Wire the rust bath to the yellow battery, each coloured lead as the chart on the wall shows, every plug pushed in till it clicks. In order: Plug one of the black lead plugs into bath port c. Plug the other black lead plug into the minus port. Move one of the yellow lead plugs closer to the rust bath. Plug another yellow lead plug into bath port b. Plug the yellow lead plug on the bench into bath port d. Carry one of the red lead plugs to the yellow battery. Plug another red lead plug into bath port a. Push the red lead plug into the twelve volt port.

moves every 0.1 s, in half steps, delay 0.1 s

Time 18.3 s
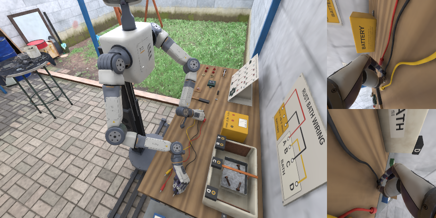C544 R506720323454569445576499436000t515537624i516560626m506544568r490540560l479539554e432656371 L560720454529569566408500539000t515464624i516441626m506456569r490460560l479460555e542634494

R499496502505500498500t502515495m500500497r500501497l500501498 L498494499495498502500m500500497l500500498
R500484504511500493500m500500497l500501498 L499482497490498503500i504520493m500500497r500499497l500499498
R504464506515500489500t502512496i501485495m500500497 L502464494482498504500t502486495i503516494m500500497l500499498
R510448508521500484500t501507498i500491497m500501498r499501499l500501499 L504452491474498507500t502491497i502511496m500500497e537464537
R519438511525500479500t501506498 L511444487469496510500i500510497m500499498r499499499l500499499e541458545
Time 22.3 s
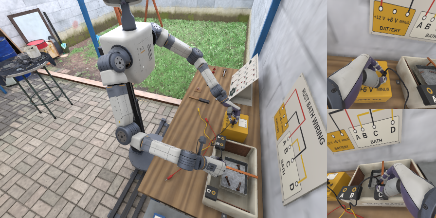C544 R561681344544568558579501439002t515535624i516559626m507545564r490543556l478541551e448654370 L602689412490570429401501514001t515465625i516441626m507455563r490457557l478458551e551629521

R499512502 L500510500
R500510500 L500510500
R500508500 L500510500
Rt501509497i502491497 Li501510497
Rt501510496i502489496m500500499 Lt500488496i502512496r500500499
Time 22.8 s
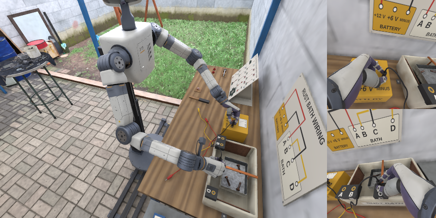C544 R560682344544568558579501439002t516535624i516559626m507545564r490543556l478541551e448654371 L601690412491570429401501514001t516464624i516441626m507455563r490457557l478458551e550630521

Rt501512496i502487495 Lt500486495i502514495
Rt501514495i502486495 Lt500485495i502515495
Rt501517494i503484494 Lt501482494i503519493
R500506500t502526489i504476489 L500508500t502474489i505527488
R500508500t503528488i505474487 L499510502t502472487i506529486
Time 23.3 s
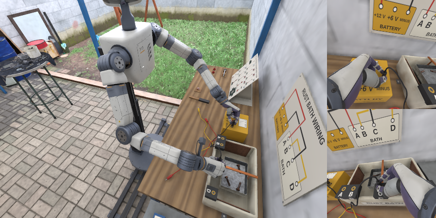C544 R560683344544568558579501439001t516536624i518558626m507545563r490543556l478541551e448654371 L602691412491570429401501514000t516464624i516442626m507455563r490457556l478458551e550630521

R500512500i503473487 L497514501t502471487
R500516500 L497518501
R498520499502500501500 L498520499
R498520499 L498522499
R498524499 L497524501
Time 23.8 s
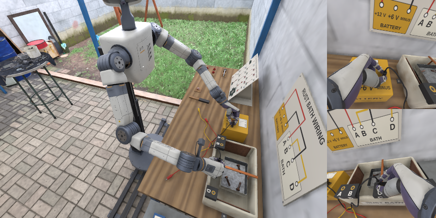C544 R560684344545567559579500439000t516536624i518558625m507545563r490543556l478541551e448654371 L601692412491569428401502514000t517463624i516442626m507455563r490457556l478458551e549632520

R500528500 L497528501
R500530500 L498530499
R499530502 L499530497
R499528502 Lt500473488i506529486
hold
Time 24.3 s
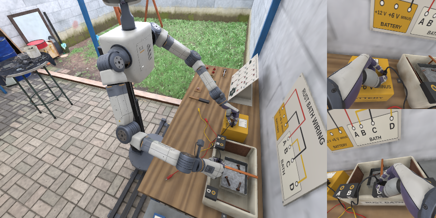C544 R560686344546567558579500438000t518537624i518559625m507545563r490543556l478541551e448655372 L601694412491569428401502514000t518463624i516442626m507455563r490457556l478458551e549633520

hold
R500516500t500516494i501483493 L498518499t498483494i503518493e503498499
R500512500t500503499i500497499 L500512500t500497499i501503499e504494500
R500506500t500498500i500502500 L500506500t500502500i500498500e504494501
R498500499t500496500i501503500 L501500498t500504500i500496500e504494501
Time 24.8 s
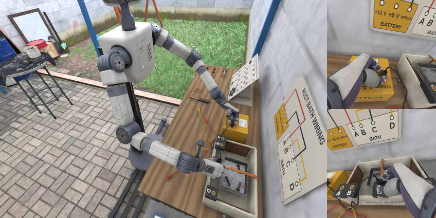C544 R560686344545567559579501439002t518536624i517561626m507545563r490543556l478541551e448655371 L601694413491570429401501514001t518464624i516440626m507455563r490457556l478458551e549632520

Rt499494500i500504500m500500502r500499501l500499501 L501496496t499507500i499493500m500500502r500501501l500501501e504494501
R498496499t498494500i499504499m500499506r500499504l501498503 L500494500t498507500i499494500m500499504r500500503l500500503e504494501
R494490493i498503500m500498507l501498505 L500488511i499497500m500500505r500501504l500501503
R489482485m500499507r500499507l500499503 L501482520t498502500i500500499m500502507r500503505l501503504
R480474480t499500500i499500500m500500506l500500502 L500476528m500502506r500502506l501502505
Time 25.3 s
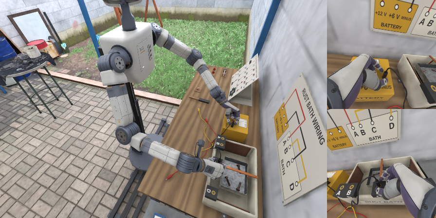C544 R559684343545568559579501439011t516529624i516566626m507543570r490541561l479539555e447654370 L602691414491570429401501514012t516472624i515434626m507455568r490458560l478460554e551630523

R474472479t499497501i499502500m499501503r500499505l500500502 L496470533t499502500i500498500m500500503l500500503
R470474484m499500502r500500502 L490472533i500498500m500500502l500499503
R469482493t499498500m500500501r500500502 L483480528m500500502r500500502l500500502
R480490497l501500502 L487492517500500500500
Rm500500501 L496498505
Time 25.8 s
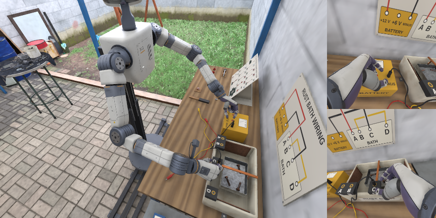C544 R552678339545568558579501439014t515526625i515567625m506543573r490540566l478539557e441653368 L599685422491570429401501514014t515474624i515433625m507457573r490459565l478461559e551627532

hold
Rl500500501 Lm499500501
hold
hold
R495500502497502503500 L494500504504500500500
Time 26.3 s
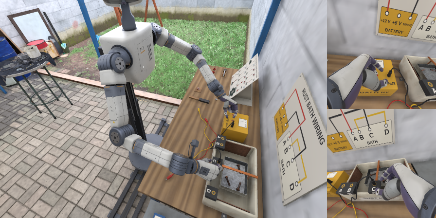C544 R552678339544568559579501439014t515526624i515567626m506543574r490540566l478539559e440653368 L599685422491570429401501514014t515474624i515433625m506457574r490460566l478461559e551627533

R492500505493502506500 L489500507509498499500
R486498508489504513500 L481498512515498499500
R481498512486506520500 L471498519523498500500e514474507
R475496516483506523500 L463496525530498499500e518466504
R472498517479506526500 L458498527533498497500
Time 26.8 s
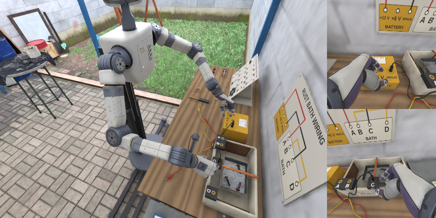C544 R547678341536580548576505435014t515526624i515567626m506543574r490540566l478539559e435652366 L593685426493582443401500512014t515474624i515433625m506457574r490460566l478461559e554622535

R472498517477508528500 L456498526534496500500
R474498518477508528500 L455500528536496501500
R473498520479508528500 L456498526537498499500
R473498520479508528500 L456500526537498499500e513480477
R474498518479506528500 L456500526537498499500e512480473
